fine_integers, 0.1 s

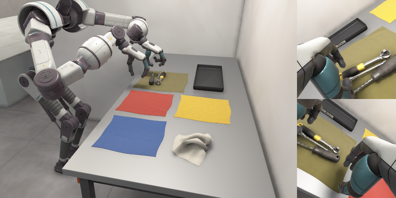R 655 -163 943, 0 0 -100, 100 2 0, 45, tips 21 26 153, 30 91 155, 6 91 154. L 725 18 931, 13 0 -99, -99 -3 -13, 18, tips 24 -31 134, 25 -85 136, 8 -54 93. Base. Camera 1040 -1446 1435, -22 87 -44, 97 24 0
65521,-16342,94262,-21985,-22363,-18,4457,2104,2579,15286,2980,9059,15458,553,9093,15425,72481,1830,93137,-21936,21192,-1384,1803,2378,-3137,13358,2522,-8533,13552,848,-5427,9251,0,0,0

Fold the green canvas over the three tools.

65533,-16336,94243,-21992,-22365,-7,4491,2127,2637,15288,2977,9067,15456,557,9101,15421,70808,3922,93857,-22057,21608,-924,2170,2382,-2964,13360,2474,-8717,13552,847,-5438,9198,-1,-1,1
